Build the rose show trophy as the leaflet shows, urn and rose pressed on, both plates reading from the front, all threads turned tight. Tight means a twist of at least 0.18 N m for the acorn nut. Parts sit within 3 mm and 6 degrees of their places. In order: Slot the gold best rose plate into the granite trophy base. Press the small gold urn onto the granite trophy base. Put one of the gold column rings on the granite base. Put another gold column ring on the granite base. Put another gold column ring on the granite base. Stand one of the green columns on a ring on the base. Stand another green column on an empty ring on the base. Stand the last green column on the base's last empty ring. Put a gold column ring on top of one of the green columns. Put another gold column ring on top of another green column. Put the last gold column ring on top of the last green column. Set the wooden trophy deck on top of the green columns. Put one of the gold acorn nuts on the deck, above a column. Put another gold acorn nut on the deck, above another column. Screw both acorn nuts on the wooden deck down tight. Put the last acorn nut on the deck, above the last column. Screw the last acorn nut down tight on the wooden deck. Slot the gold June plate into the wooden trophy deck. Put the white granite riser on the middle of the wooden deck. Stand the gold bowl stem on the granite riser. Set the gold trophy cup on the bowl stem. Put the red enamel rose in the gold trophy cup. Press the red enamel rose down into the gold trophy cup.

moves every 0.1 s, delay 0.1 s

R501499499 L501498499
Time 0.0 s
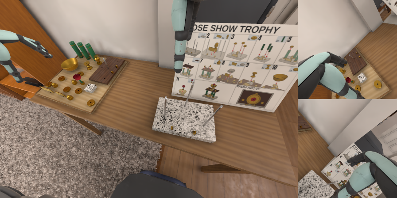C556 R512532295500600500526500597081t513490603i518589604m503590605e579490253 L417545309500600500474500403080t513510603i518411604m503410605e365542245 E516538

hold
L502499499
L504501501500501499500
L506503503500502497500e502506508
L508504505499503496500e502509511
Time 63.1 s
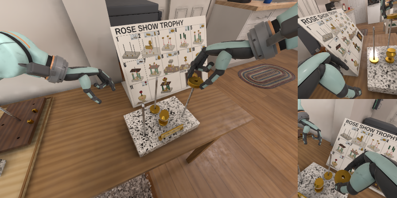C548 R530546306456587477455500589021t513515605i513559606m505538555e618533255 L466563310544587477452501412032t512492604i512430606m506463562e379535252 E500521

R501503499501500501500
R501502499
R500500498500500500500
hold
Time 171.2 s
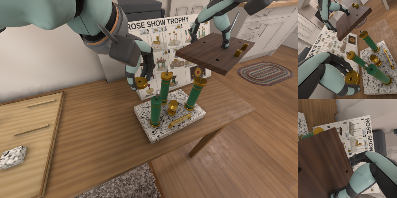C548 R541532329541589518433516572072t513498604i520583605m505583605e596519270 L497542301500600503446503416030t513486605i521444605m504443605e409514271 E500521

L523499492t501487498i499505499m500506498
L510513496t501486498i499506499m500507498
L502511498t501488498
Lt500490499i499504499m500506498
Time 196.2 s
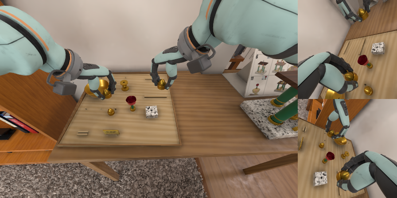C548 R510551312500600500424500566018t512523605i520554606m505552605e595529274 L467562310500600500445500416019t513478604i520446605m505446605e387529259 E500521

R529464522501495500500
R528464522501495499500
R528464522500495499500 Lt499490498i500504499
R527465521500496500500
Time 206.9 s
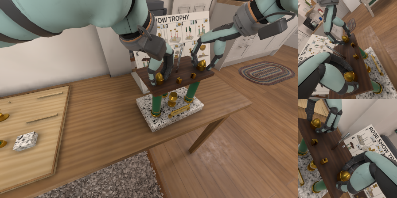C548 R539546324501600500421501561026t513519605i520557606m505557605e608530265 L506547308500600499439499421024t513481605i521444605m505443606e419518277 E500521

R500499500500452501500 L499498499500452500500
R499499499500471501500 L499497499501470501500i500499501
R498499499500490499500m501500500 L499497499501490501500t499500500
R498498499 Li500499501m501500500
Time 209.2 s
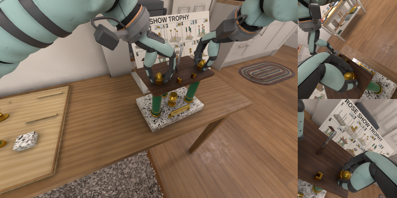C548 R540547324500600499489501599018t513524604i520554605m505555605e606523264 L506546307499600500401499489017t515475604i520446605m505445605e420529281 E500521

R500497499501529500500t502516495i499492497m500492497 L500499500500529499500t499485495i499508497
Rt501514496i499493498m500493498 L500499499500510500500t498487496i499507498m500506498
R500497499500501499500t501510497i499495499m500494498 L501498499t498489496i499507498
Rt501508498i499497499m500496498 Lt498489497i499506499
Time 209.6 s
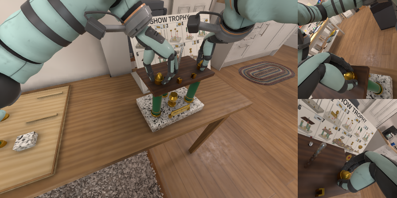C548 R540547324500600500524500597018t513524604i521554605m506555605e600515266 L506546307500600500403500525017t514476604i521446605m505445605e427533283 E500521

Rt501507498 Lm500505499
Lt498487496m500506498
Rt501508498
Rt501511497i499495499m499494498 Lt497488497m500505498
R500497499t501513497i499494499 Lt497489497
Rm500493498 Li499505498m500504498
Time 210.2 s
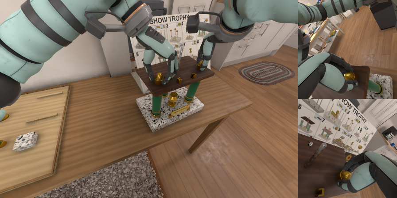C548 R540547324500600500524500597019t513523604i520554605m505555605e599515266 L506546307500600500403500525018t514477604i521446605m505445605e427533283 E500521

Lt497490497
R500497499t502512497m500494498 Li499504499m500504499
Rt501510497i499496498m500495498 Lt498488497i499505499
Rt501509498m500496499 L500499499t498487496m500505498
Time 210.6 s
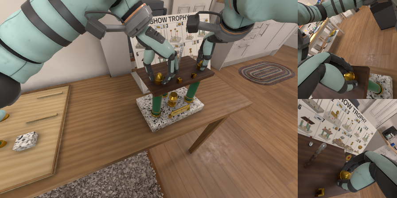C548 R540546324500600500524500597019t513523605i520554605m505555605e599515266 L506546307500600500403500525018t513477604i520446605m505445605e427533283 E500521

Ri499496499
hold
hold
R500497499500492500500t501505499i499497499m500497499 L500498500500492501500t499493498i499503499m500503499
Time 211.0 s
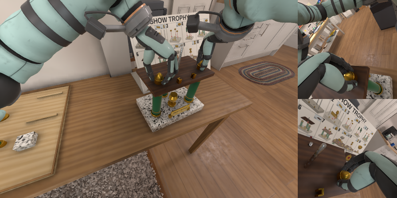C548 R540546324500600500524500597019t513523605i520554605m506556606e599515266 L506546307500600500403500525018t513476604i520446605m506445605e427533283 E500521

R500497499500481500500t500501500i500500499m500499500 L501499500500481501500t500499500i500501500m500501500
R500498499499467500500t500499500i500501500m500501500 L501499500500467500500t500501500i500499500m500499500
R500499499499456501500t499499500i500502500m500502500 L500498499500455500500t500501500i500498500
R500499499500451501500t499498500i500503500m500503500 L500498499500451500500t501502500i500498500m500498500
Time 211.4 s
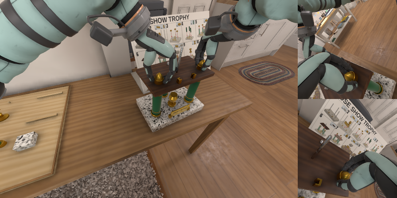C548 R539546324501600499486501599021t514522605i520555605m506556606e604520265 L506547308499600500401499487021t512478604i521445606m506444605e422531282 E500521

R501499499500449500500t499498500 L500498499500451500500m500498500
R500499499500449500500 L499498498500451500500i500499500m500499500
R500499499500450501500 L499498498500450500500
R499499499500450501500t500500499 L500498498501450500500i500498500
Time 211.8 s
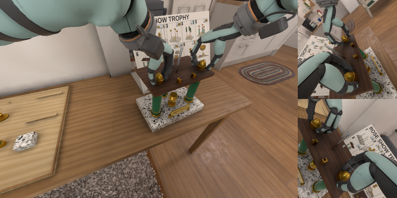C548 R540546324501600500421501561026t513520605i520558605m506559606e608530265 L506547308499600499438499422024t513480604i521443606m506442605e419517277 E500521

R499499499500453500500i500501500 L500498499501454500500
R499499499500471500500 L499497499501471500500
R499498499500490500500
Li499500500
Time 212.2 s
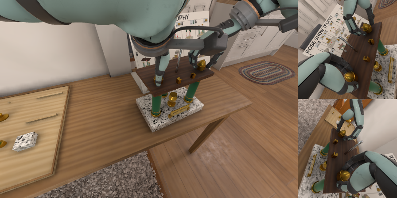C548 R539546324499600500401499511026t513520604i520558605m506559606e601534271 L506546308500600500487500401025t513480604i521442606m506442605e428502272 E500521

Lt499500500
hold
hold
R499499499
L499499499
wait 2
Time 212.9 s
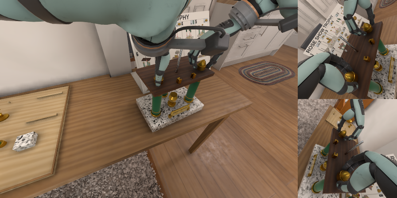C548 R539546324500600500401500511026t513520604i520558605m506559606e601534271 L506546308500600500487500401025t512480604i520442606m506442605e429502272 E500521

R499498498500509500500t500502500i500498500m500496499 L500498499500508500500t500497500i500504500m500503500
R499499498500520500500t500504500i500496500m500495499 L500498498500519500500t500496499i500503499m500502499
R499499499500532499500 L499498498500532500500t501485496i499508498m499507498
R499498499500543499500t500503500i500497500m499500500 L499499499500544500500t503475491i499512496m499511496
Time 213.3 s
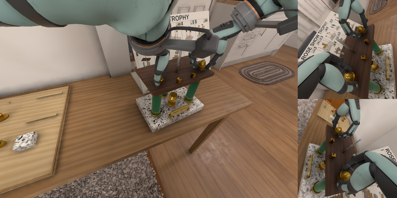C548 R539547324500600500405500532022t513522604i520556605m506556605e603534270 L506546307499600500467500406021t513478604i520445605m506444605e426505273 E500521

R499497499500549500500t501511497i499495499m499494498 L498499499500549499500t503470487i498515495m499514494
R500498499501550501500t503524491i498490497m499489495 L498499500499549499500
R499498499501549500500t504530487i498487495m499486493 L499499500499549500500t502472488m500514494
R499497499500549500500t504526489i498489496m500487494 L500499500500550499500t502474490i498514495m500512495
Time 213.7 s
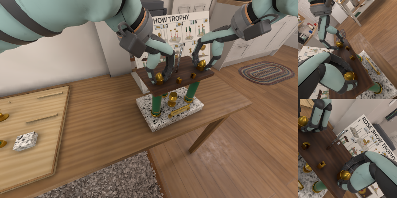C548 R540547324500600499452501587018t513524604i520554605m505554605e608527264 L506546308499600500412499452017t514475604i520445605m504445604e418521278 E500521

R500497499501550500500t503525490i498489496m500487495 L500499500500550499500t501477492i498513496m500511496
R500497499501547500500t503523492i498490497m500488496 L500498499500546500500t500480493i499510497m500509497
R500497499501529500500t502520493i498491497m499489496 L500499499500529500500t500484495i499508498m500507498
Rt502518494i499493498m500491497 L501499499t499487496i499507498m501506498
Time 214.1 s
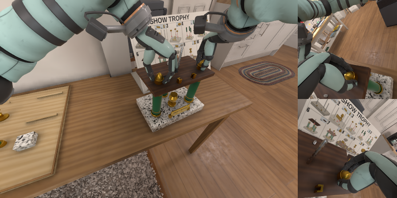C548 R540547324500600500519500598017t513524604i520553605m505554605e601517265 L506546308500600500402500520017t514476604i520445605m505446605e425531283 E500521

Rt501514496i499495499m500493498 Lt498490497i499506498m501504498
Rt501507499i499498500m500496499 Lt498490497
R500497499500499500500t500505499i499498500m500497499 L500499499500499500500t499493498i499504499m500503499
R500498499500492500500t500502499i500499499m500499499 L500499499500492500500t500497500i500501500m500501500
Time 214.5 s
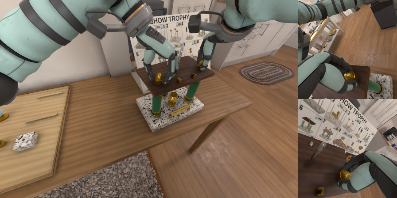C548 R540546324500600500522500598019t513523604i520554605m505555606e600515266 L506546308500600500403500523018t513477604i520446605m506446605e427532283 E500521

R500498499500481500500t500501500i500500499m500500499 L500499499500482500500t501500500i500499500m500499500
R500498499499467500500t500500499i500501500m500501500 L500499499500469500500t501501500i500498500m500499500
R500499499499456500500t499499500i500502500m500502500 L500499498500458500500t501501500i500497500m500498500
R500499499500451500500t499499499i500502500m500503500 L500498498500453500500t501501500m500498500
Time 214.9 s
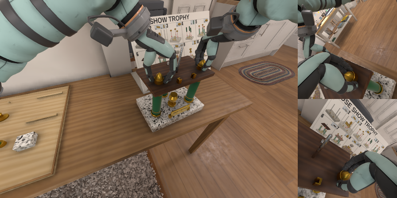C548 R540546324500600499484501599022t513521604i520556605m505556605e604520264 L506547308499600500401499487022t513479604i520444605m506444605e422530281 E500521

R500498499500449501500 L500498498500452500500
R500498499500449501500t500499500m500502500 L499498499500453499500
R500499499500450501500m500501500 L499498499500453499500
R499499499500450500500i500501500 L500498499500452500500
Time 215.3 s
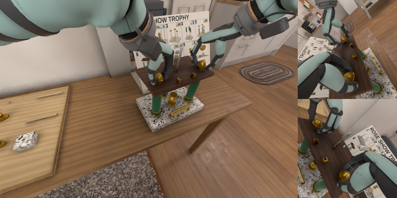C548 R540546324501600500420501560025t513520604i520557605m505558605e608530265 L506547308500600499435499424025t513480604i520442605m506443605e418517276 E500521

R499499499500453500500 L500497499500455500500m500499500
R499499499500471500500 L499497499501472500500t499500500
R499498499500491500500
L499498498
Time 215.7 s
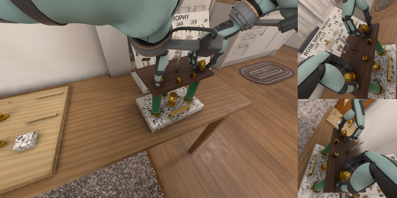C548 R540546324500600500400500509026t513520604i520558605m505559605e601534271 L506547308500600500482500402025t513480605i520442605m506442605e427503272 E500521

L499498498500500500500
hold
R499499499500501500500t500502500i500499500m500497500 L500499499500501500500t500497500i500502500m500502500
R499499499500509500500t500504500i500496500m500495500 L500499499500508500500t500496499i500501500m500501500
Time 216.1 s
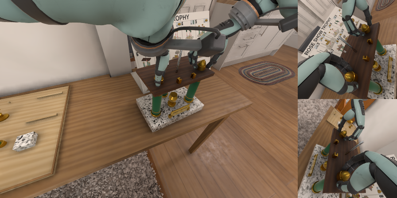C548 R540546324500600500400500510026t513520604i520558605m505559605e601534271 L506546308500600500482500402025t513480605i520442605m506442605e427503272 E500521

R499498499500519500500 L499498499500516500500t501485496i499507498m499506498
R499498499500533499500t500502500i500501500m500499500 L499499499500528500500t503473490i498512496m499512495
R500498499500545499500t501515496i499495499m500494497 L499499499500540500500t504466484i498516494m499516493
R500498499500550500500t503526490i498489496m499487494 L499498499500544500500i498514495
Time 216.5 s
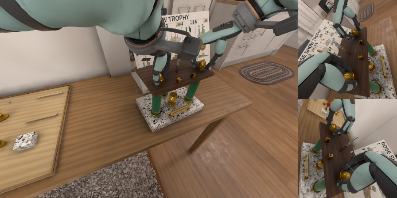C548 R540547325501600499412501547021t513522604i520556605m505556606e605533268 L507547307500600500451500413017t514475604i519446604m505444604e423508274 E500521

R499498499501551501500t504528487i498486495m499486493 L499498500500545500500t501470486
R498498498501550500500t505527488i498485495m500487494 L499498501499545499500t499472487i499512496m500514494
R498497499501551500500t505525490i498487496m500489496 L499498501499545499500t498475489i499511497m500512496
R498497499501551500500t505523491i498488496m500489496 L499498500500545499500t497478491i499508498m500509497
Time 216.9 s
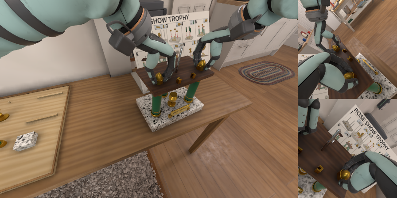C548 R540547324500600499470501595016t511525603i520554605m505553604e608525263 L506547307499600499407499464015t516474604i520447604m505446604e418523279 E500521

R499497499501548500500t505521493i498490497m500491497 L500499500500542499500t496481493i499506498m500507497
R499497500501529500500t505516495i499493498m500493497 L500499500500526499500t495486495i499504499m501506498
R499497500500510500500t504513496i499494498m500495498 Lt494489496i500503499m501504498
Rt505511497i499496499m500497498 Lt494491497m501504499
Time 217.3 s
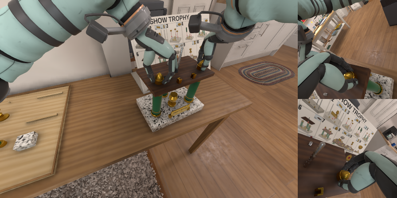C548 R540547324500600500524500597017t511524604i520554605m505553605e600515266 L506546308500600500401500512016t516475604i520446605m505445605e424531282 E500521

Rt504509498i499497499m500498499 Lt494491497i500502499
Rt504508498 L500499499t495488496i499503499m500505498
hold
hold
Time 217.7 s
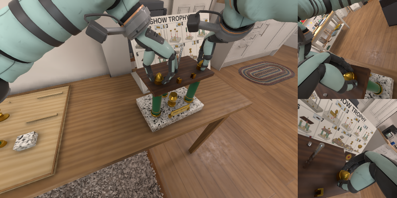C548 R540547325500600500525500597018t512523604i520555605m505553605e599515266 L506547307500600500401500512017t513476604i520447604m506444605e424531283 E500521

hold
R499498499500491499500t503508498 L501498500500493500500t497490497m500505498
R498498499500480499500t501503500i500499500m500499500 L501498501500483500500t499496499i500501500m500502499
R498498500500466500500t500499500i500501500m500501500 L501499501500471501500t501500500i500499500m500499500
